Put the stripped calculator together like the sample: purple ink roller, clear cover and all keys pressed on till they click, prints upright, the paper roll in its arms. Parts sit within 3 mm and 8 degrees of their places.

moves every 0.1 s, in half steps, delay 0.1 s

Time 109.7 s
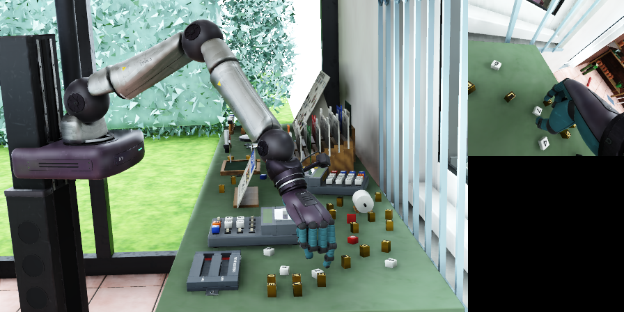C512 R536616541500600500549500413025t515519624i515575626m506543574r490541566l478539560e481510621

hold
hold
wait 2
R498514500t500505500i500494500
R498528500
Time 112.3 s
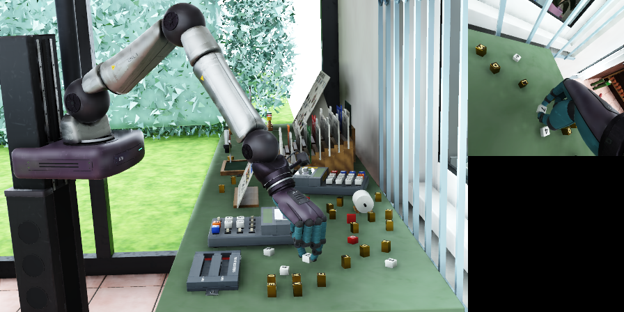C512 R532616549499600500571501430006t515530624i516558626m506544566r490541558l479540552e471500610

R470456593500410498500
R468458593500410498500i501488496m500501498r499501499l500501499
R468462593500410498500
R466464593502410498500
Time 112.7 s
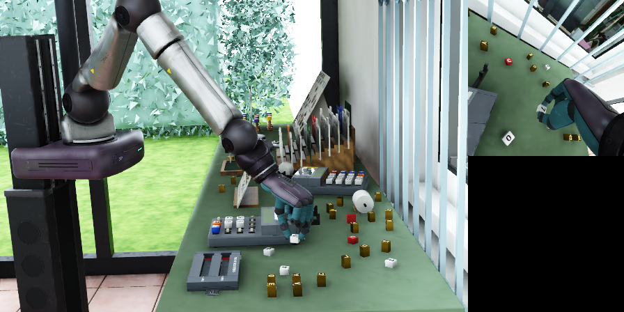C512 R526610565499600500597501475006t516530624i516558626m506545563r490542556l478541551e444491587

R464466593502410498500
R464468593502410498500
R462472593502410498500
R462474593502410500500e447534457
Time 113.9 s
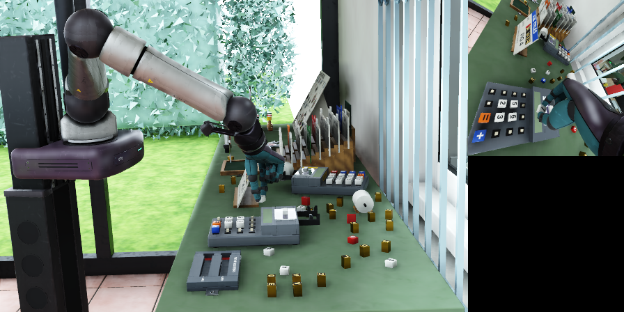C512 R510600608500600500539500592006t516530624i516558626m506545563r490542556l478541551e428503571

R468536577502428500500
R477544554500450500500
R485544532500470500500
R492530516
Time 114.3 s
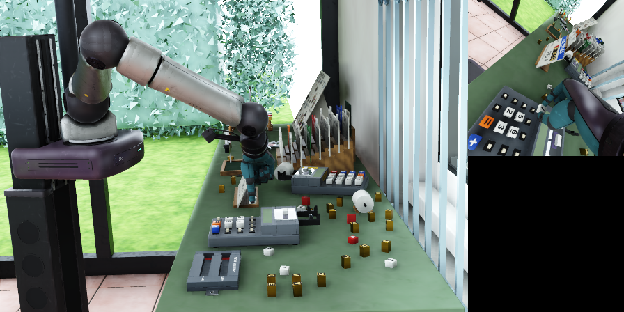C512 R506606618500600500507500600006t516530624i516558626m506545563r490542556l478541551e435509571

R496516506500494500500
hold
hold
hold
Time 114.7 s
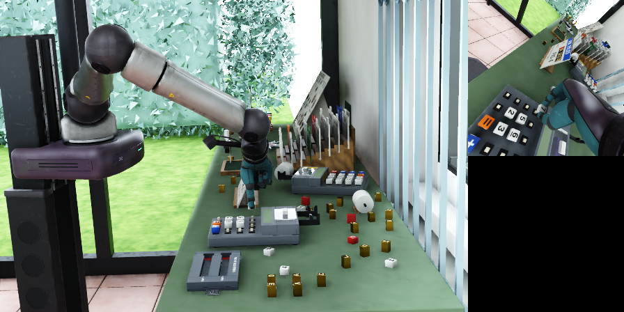C512 R506608618500600500504500600006t516530624i516558626m506545563r490542556l478541551e436510570

hold
R500512500500502500500t502516495i503484494r500501500
R500522500500504500500t502518495i503483494
R498530500t502518494
R498528500i503483493
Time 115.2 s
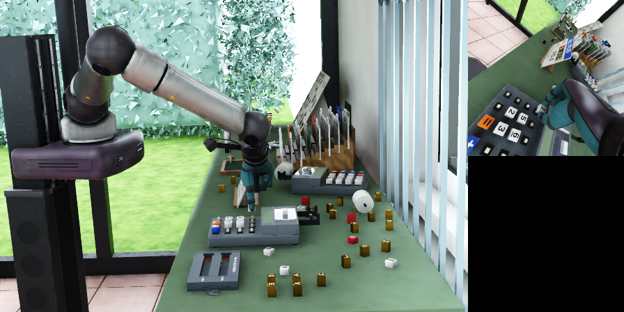C512 R506611618500600500506500600006t516531624i516558626m506545563r490543556l478541551e437512570

R498524500
R500522500
R498522502
R498520502
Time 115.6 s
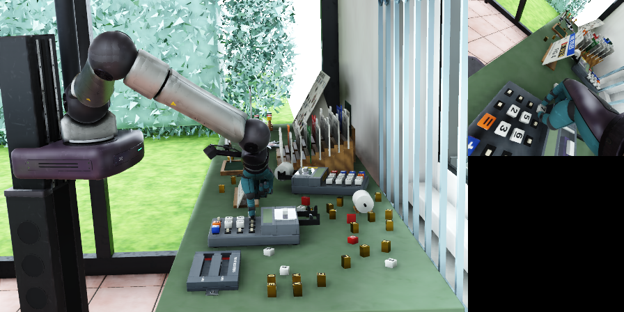C512 R506615618500600500506500600005t516531624i517558626m506545563r490543556l478541551e438514570

hold
hold
R498502500
R496494500
R496492500
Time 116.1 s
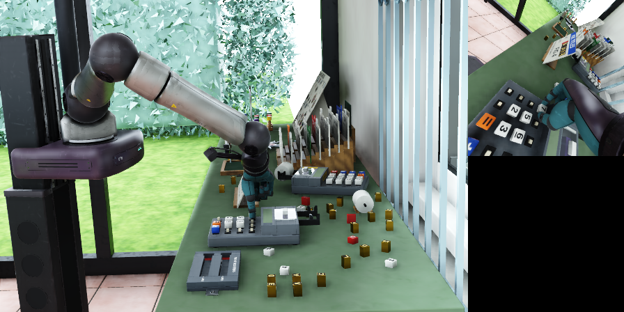C512 R506615618500600500506500600006t515531624i517558625m506545563r490543556l478541551e438515570

hold
R498494500
hold
hold
R498490500t503513496i501487495
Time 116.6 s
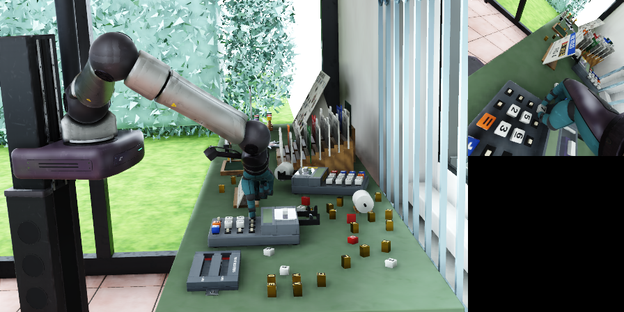C512 R506615618500600500506500600006t515531624i517558626m506545563r490543556l478541551e438514570

R498484500t501504499i500496499
R498478502t500499500i500501500
R498472504t500497500i501503500
R504464518496496500500t499494500i500505500
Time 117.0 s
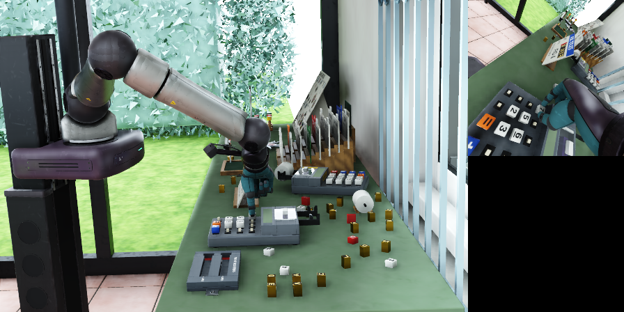C512 R506613618500600500506500600006t516531624i517558626m506545563r490543556l478541551e437513570

R513454538494490500500t499488500i499515500m500499505r500498503l500499503
R530448579488478500500t500491500m500499506r500497504
R544452613484468500500i498509499m500500506r500498506l501498506
R553470639480462500500i499503500m500500506l501499503
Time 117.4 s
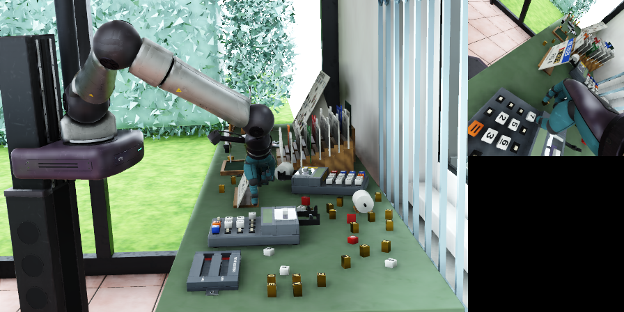C512 R508606624500600497500503600023t515520624i516572626m506544567r490541559l478540553e440508573

R555494645480460498500i499501500m500500505
R544534621484466498500m500499504r500500502l500500502
R530568587488476498500m500500502r500500502e589544556
R515576548r500500502
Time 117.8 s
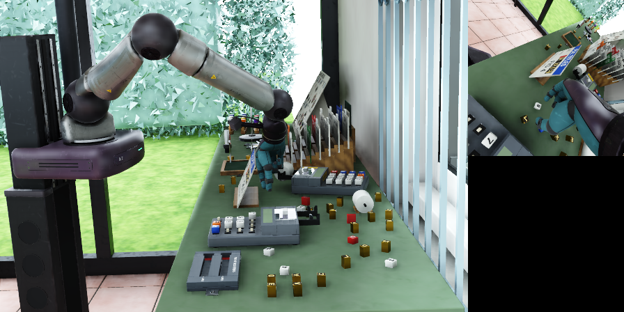C512 R517606645502599487480513597025t515519624i515574625m506543573r490540563l478539557e457505587

R506564522m500500501r500500502l501500502
R500538508
R498518502500498498500
hold
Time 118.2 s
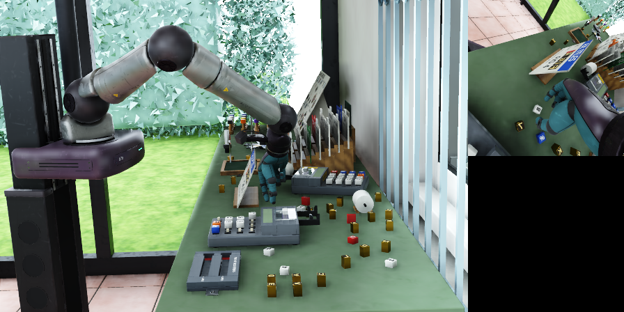C512 R518616649503599485477515596025t515519624i515574625m506543574r490540566l479539559e465512590

hold
R498500500
hold
R498502500t500504500i500495500
R498512500
R498526500t500504500i500495500
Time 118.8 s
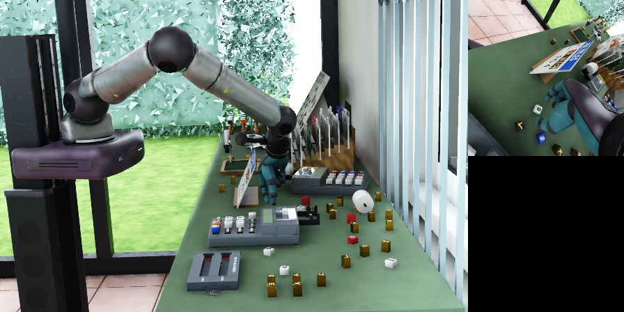C512 R518617649504599485476516596022t515521624i515572625m506543574r490540566l479539559e465513590

R498534500t500503500i500495500
R498534500t500503500i500495500
R498522500t500503500i500495500
R498512500t500503500i500495500
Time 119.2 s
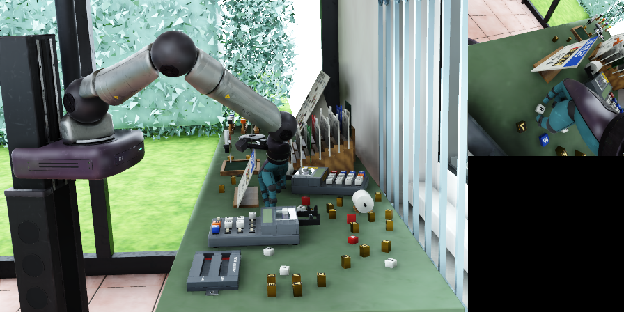C512 R518622649503599485476516596015t515525624i515566626m506543574r490540566l479539559e467516591

Rt499503500i500495500
Rt499503500i500494500
Rt500498500i501494500
Ri501494500
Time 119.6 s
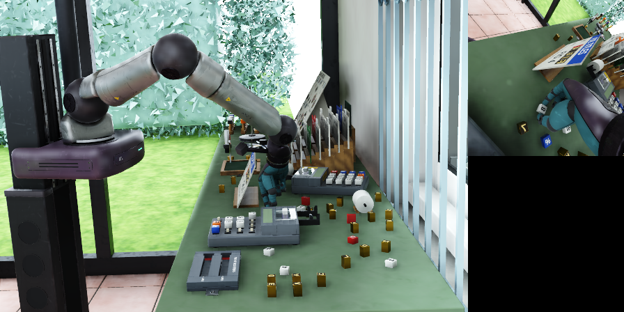C512 R518623649504599485476516596009t515528624i515560626m506543574r490540566l479539559e467517591

Rt500501500i500498499
Rt500507499i500495498m500500499r500500499
Rt501512498i501492497m500500497r500500497l500500498
Rt501512497i502489496
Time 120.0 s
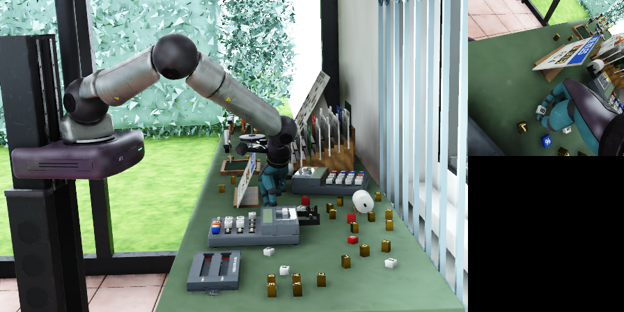C512 R518623649504599485476516596008t515527624i516557625m506544574r490540565l479539559e467517591

R498496500m500500497r500500497l501500497
R498484498500504500500t501511498i502488496m500500497r500500497
R498468496500510500500i502489496m500500497l501501498
R496450488500528500500m500500497r500500497l500500498
